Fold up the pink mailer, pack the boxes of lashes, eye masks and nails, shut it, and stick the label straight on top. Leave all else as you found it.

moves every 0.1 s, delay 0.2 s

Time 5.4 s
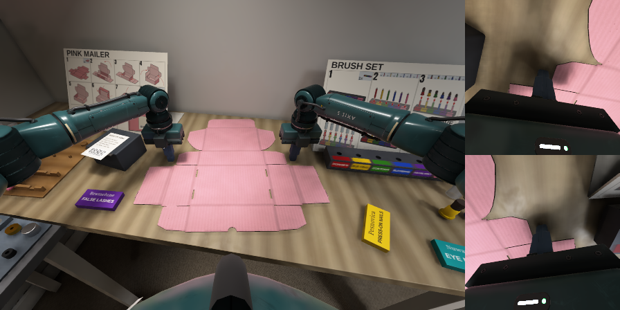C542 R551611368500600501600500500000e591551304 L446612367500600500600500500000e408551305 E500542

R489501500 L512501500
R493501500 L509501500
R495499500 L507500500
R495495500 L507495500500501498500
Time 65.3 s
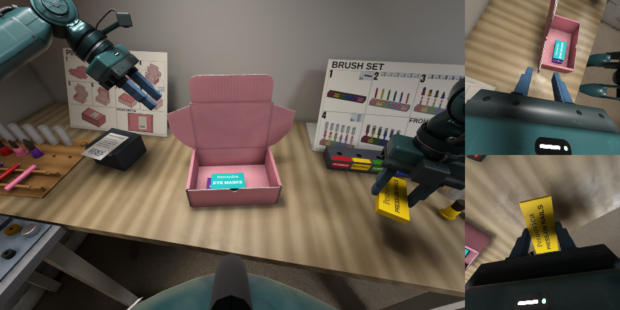C542 R581582309500600500587500451048e632541253 L452555357561579501504499400040e390537293 E500542

R455499527500491500500
R455500527500491501500
R455500528501491501500
R455501526501491500500
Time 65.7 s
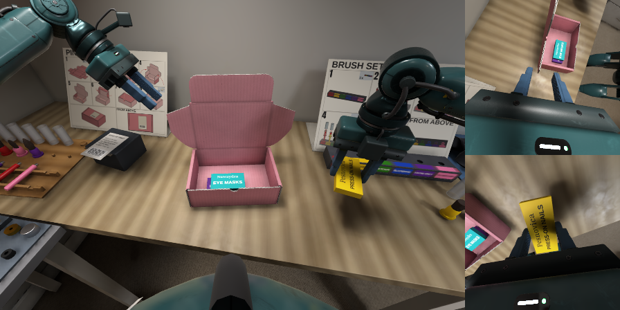C542 R561580322501600499593499463048e622540276 L453555357561579501504499400040e391538293 E500542

R453502523501491500500
R451503519501491501500
R450504515501491501500e460497528
R449505510500491500500
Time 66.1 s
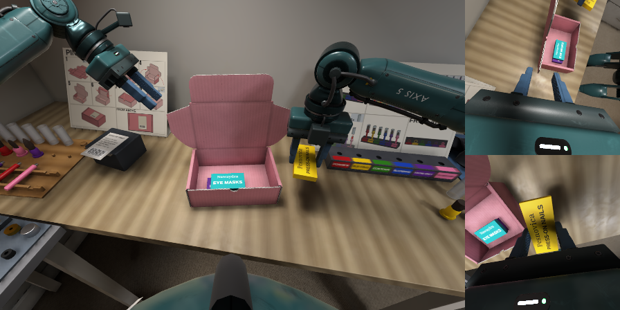C542 R541580333501600500597499477048e606539294 L453555357561579501504499400040e391538293 E500542

R449506507500491500500
R449508506501491501500
R448508506501491501500
R448507505501491500500
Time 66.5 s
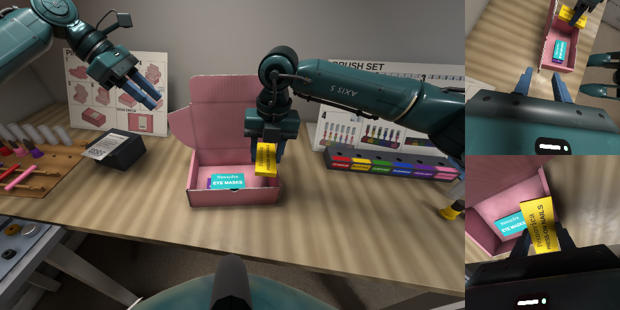C542 R518583337501600499600499490048e588539306 L453556357561579501504499400040e391538293 E500542

R452506505501492500500
R471503503500495501500
R491501501500498501500
hold
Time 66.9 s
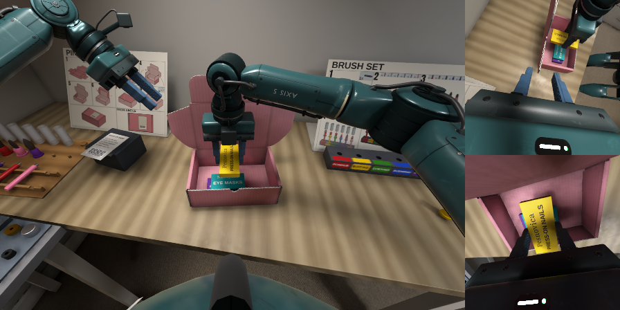C542 R497586339501600500600499503048e567540312 L453556357561579501504499400040e391538293 E500542

hold
R501517501
R501533502
R501535501500499500500
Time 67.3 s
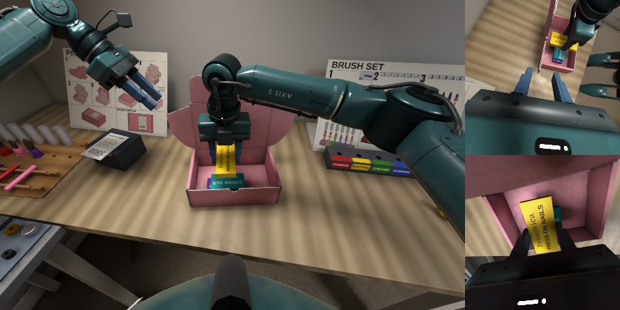C542 R496587340500600500600500504048e565540312 L453555357561579501504499400040e391538293 E500542

R500528500
R500518500
R500509500500500500515
hold
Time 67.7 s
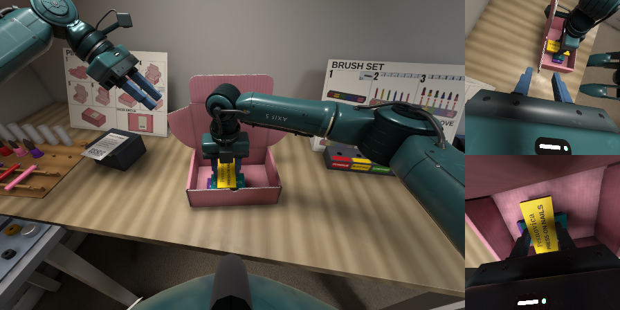C542 R496601340500600500600500505048e565547312 L453555357561579501504499400040e391538293 E500542

R500501500
hold
hold
hold
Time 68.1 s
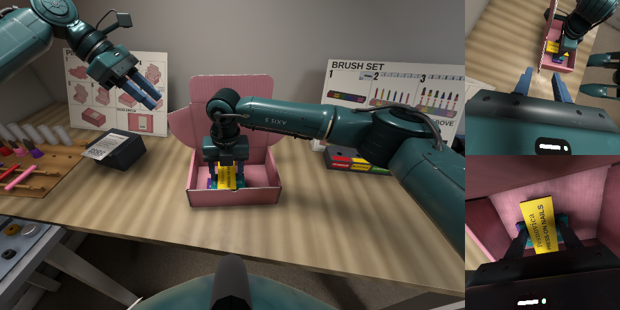C542 R496603340500600500600500505063e565548312 L453555357561579501504499400040e391538293 E500542

R501477500
R503456500500501500500
R509455498499505501500 L500499499
R516465497497509503500 L500500499501500500500
R522475496495513504500
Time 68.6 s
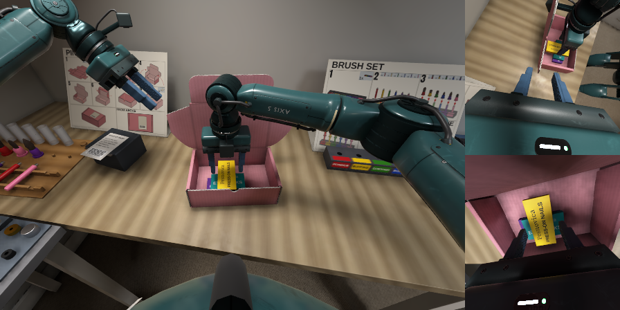C542 R497593340500600500600500504063e566544312 L453556357561579501504499400040e391538293 E500542

R524481495494515505500
R526484495494516506500
R528485495494517506477
R528485495494517505500 L500500499501499500500
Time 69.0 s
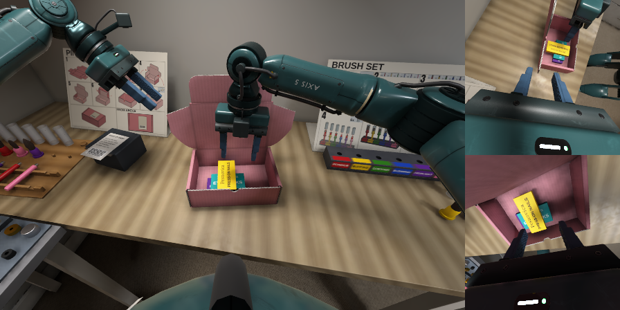C542 R505581338493600494599506486063e576540310 L453555357561579502504500400040e390538293 E500542

R528484496494517505500 L500500499
R527485496494516506500
R527486495493517506500
R527485496494517505500 L500500499
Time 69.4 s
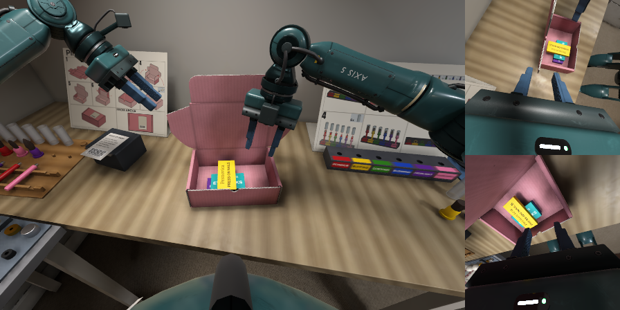C542 R518573336482598489591512460041e590540305 L453556357561579503505500400040e389538292 E500542

R527484497494516505500
R524483500494516506500 L500500499501500500500
R522483505494517506500 L500500500
R519481510494516505500
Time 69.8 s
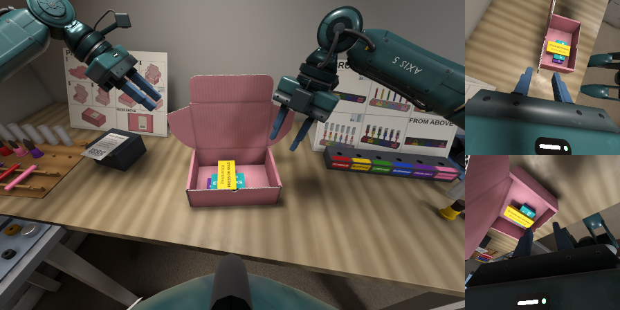C542 R530567334470594487576515437040e602540298 L453555357561579503505500400040e389539292 E500542

R516479514494516505500
R514479518494517506500 L500500499501500500500
R512480520494517506500e502491497
R510485522494516505500
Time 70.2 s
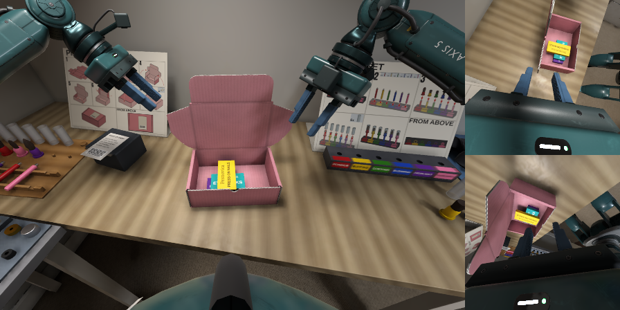C542 R538558338458590487556515419040e607538293 L452556356561579504505501400040e389539292 E500542

R508490524495516505500
R505498525495516505500
R504505526495517506500 L500500499
R502512528495517506500 L500500499501500500500
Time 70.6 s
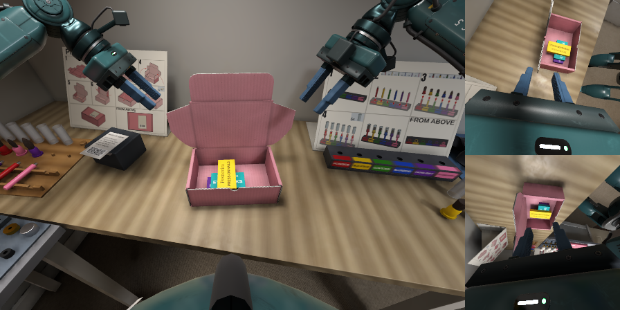C542 R543550347447585491533510406040e607535293 L452555356561579505505502400040e389538291 E500542

R500516526495516505500
R499511516497509503500
R500504505499503501500
R500500500
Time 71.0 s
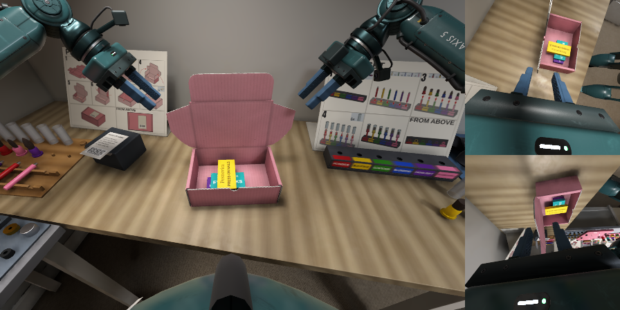C542 R544554359439579499507504400040e605538295 L453554356561579505505503400040e388538291 E500542

hold
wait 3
R500500499
hold
hold
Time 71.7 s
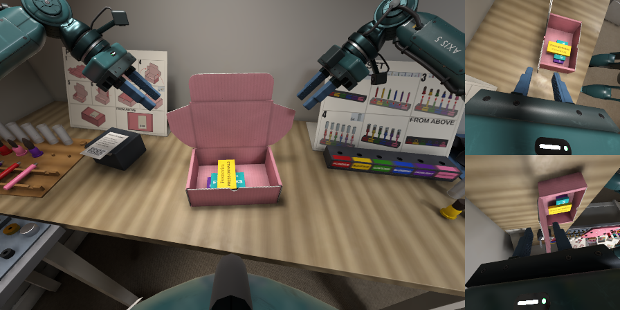C542 R544555360438579499505503400040e605538295 L452555356561579505505503400040e388538291 E500542

hold
R488515501498500500500 L512516503498501500500
R476530501495501500460 L523530506495501500460
R477529502495501500500 L522529506495500500500e512508511
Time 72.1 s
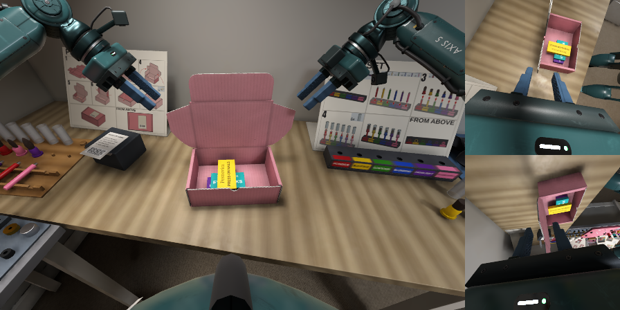C542 R544556360438579499504503400040e605538295 L453555356562579505505503400040e388538291 E500542

R485519501497500500500 L515519504497500500500e508503507
R492509499 L508509501
hold
L500500500
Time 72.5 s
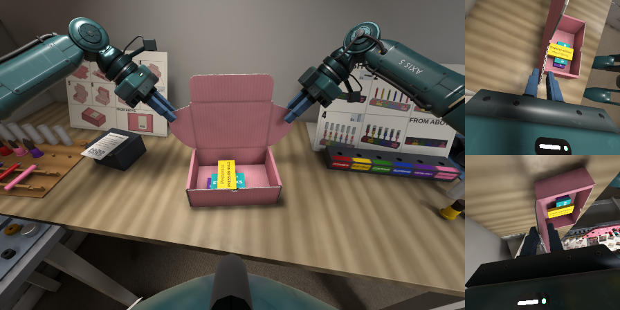C542 R535567361438579495504496400017e601543298 L462567358561579500504496400012e393542295 E500542

hold
hold
R500499500500508500500 L500500499500493500500
R500499499500516499500 L500500499500485500500
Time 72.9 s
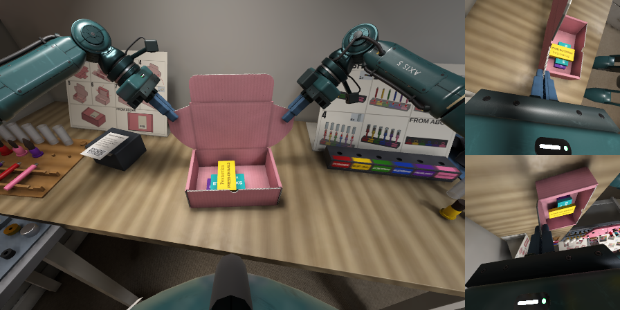C542 R535568361438579495504496400002e601543298 L462567358561579500504497400002e393542296 E500542

R500499498501518499500 L501500499500482500500
R500500499501518500500 L501500500500482501500
R499500500500519500500 L502500500500482501500
R499500499500519500500 L502500500500482500500
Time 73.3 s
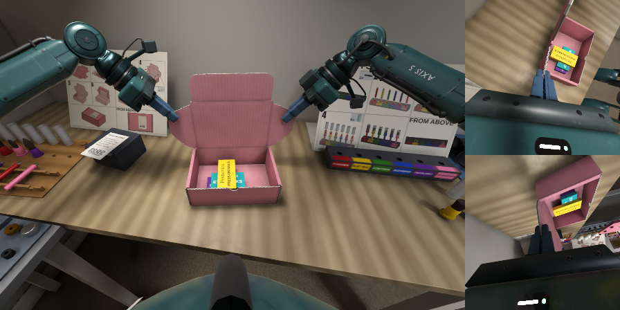C542 R535567360440579509482497402002e606543295 L462567358560579513525497403002e389543292 E500542

R498499499501518499500 L502500500500483500500
R498499500501518499500 L503500500500483500500
R498500500500519500500 L503500500500482500500
R497500500500519500500 L503500501500482501500
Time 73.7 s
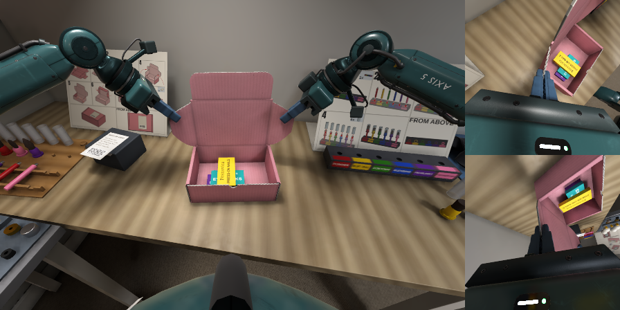C542 R534567360445579526455498411002e611542290 L463567358554579528549498413002e386541289 E500542

R497500500500518500500 L504500501500482501500e500492500
R497500500500518499500 L504500501500482500500e501491501
R497500500500519499500 L504500501500482500500
R496500501500519500500 L505500502500482500500
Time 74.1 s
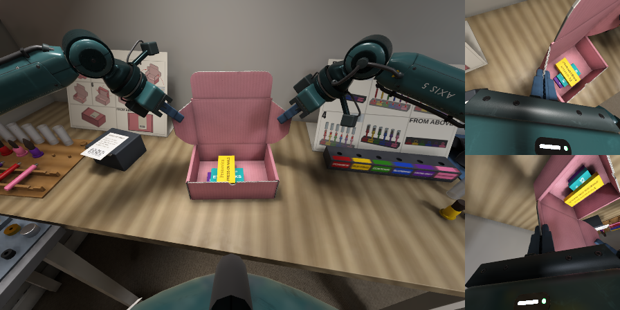C542 R533568360455579540432498427002e612541289 L465567358543580542571499430002e385539288 E500542

R496500501500518500500 L505500502500482500500
R496500501500519500500 L505500502500482500500
R495500502500519500500 L505500503500482500500
R495500503501518499500 L505500503500483500500
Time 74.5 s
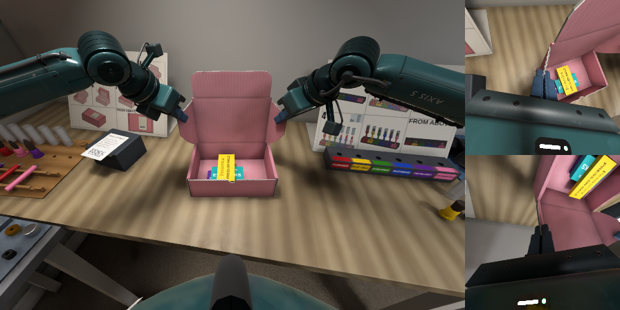C542 R531568360468579552414499449002e610539291 L467567359530580553587499451002e388537291 E500542

R495500503501519499500 L505500503501482500500
R495500502500518500500e483492512 L506500503501482500500
R496500503500518500500 L506500504500482500500e519492513
R496500504500518500500 L506500505500483500500e519491512
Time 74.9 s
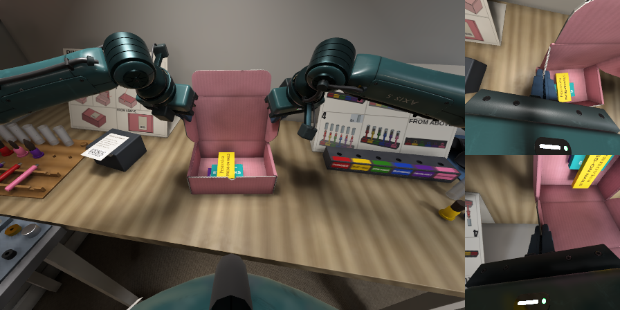C542 R529568362485579559403500475002e605536296 L470567360514579559597500476002e394535296 E500542

R495500504500519500500 L505501505500483500500
R495501503502518500500 L505501504502483500500
R498504496508511500500 L503504496509490500500
R500507488515504500500 L500508488515496500500
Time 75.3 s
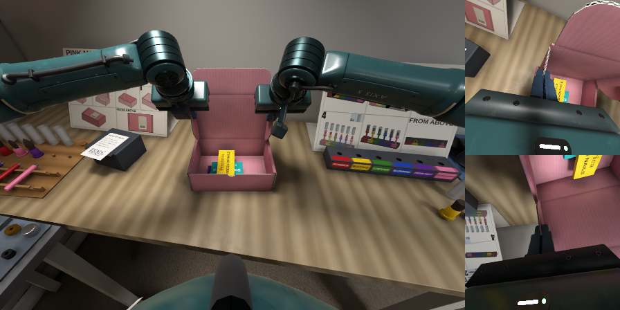C542 R526568363501579562400500503002e596533301 L472567362498579561600500503002e403532301 E500542

R501508484517500500500 L499510484518499499500
R501510485518500500500 L499511485518500500500
R501511486518501500500 L499513486518500500500
R500512486517500500500 L499513486518499500500
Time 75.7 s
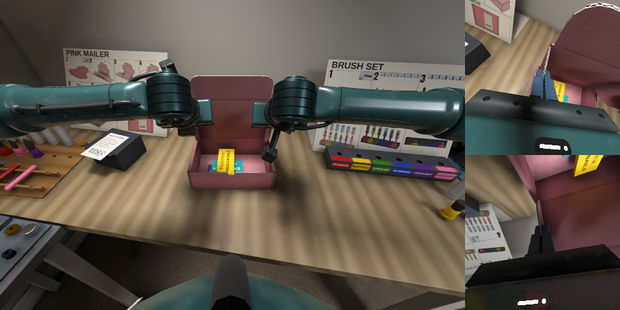C542 R526571359505562578400498508002e596536301 L473570357495563577600498508002e403534302 E500542

R500510489513500501500e500510499 L499511489514499500500e501512502
R500509492510500501500e499504501 L499510492511500500500e501509502
R498509493508500501500e491487505 L499509494509500500500e502508502
R498509493507500501500e478455508 L499509494509499500500
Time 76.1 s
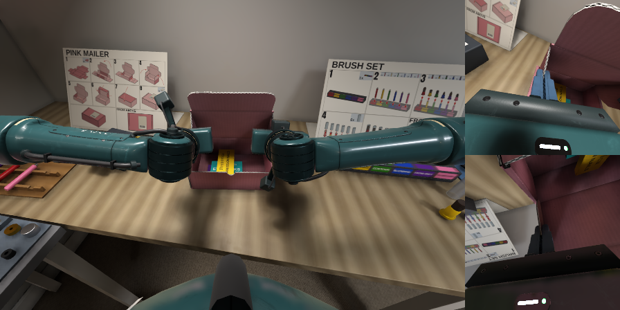C542 R526575353506541591400497508002e597541301 L473575352495542591600496507002e402540302 E500542

R499511492508500501500e460434509 L500510494509499500500
R501512493508500501500e444436507 L500510494510500500500
R503512494508500501500e441454504 L500510495509500500500
R503508496504500501500e461476501 L500507497506500500500
